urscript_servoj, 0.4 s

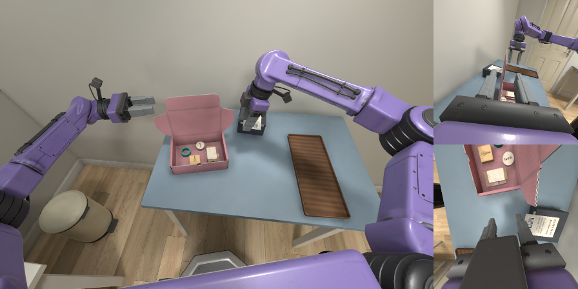R joints 97 46 87 91 -46 -99 -15, 551 -175 175, 1 22 -98, 100 -1 1, 44. L joints 68 44 110 63 9 -86 112, 613 145 238, 0 -100 -1, -100 0 -1, 39. Torso joints 727. Base. Head -8 53. Camera 123 -11 635, 60 -8 -80, -14 -99 0
servoj([1.6847, 0.8000, 1.5184, 1.5837, -0.8103, -1.7334, -0.2532]) # right
rq_move(135) # right
servoj([1.1841, 0.7616, 1.9247, 1.1066, 0.1650, -1.5039, 1.9487]) # left
rq_move(149) # left
set_torso([0.727])
set_base([0.000, 0.000, 0.0000])
set_head([-0.1388, 0.9258])

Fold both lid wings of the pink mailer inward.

servoj([1.7299, 0.6512, 1.5724, 1.2324, -0.6248, -1.8025, -0.4017]) # right
rq_move(170) # right
servoj([1.1843, 0.7642, 1.9245, 1.1128, 0.1628, -1.4993, 1.9480]) # left
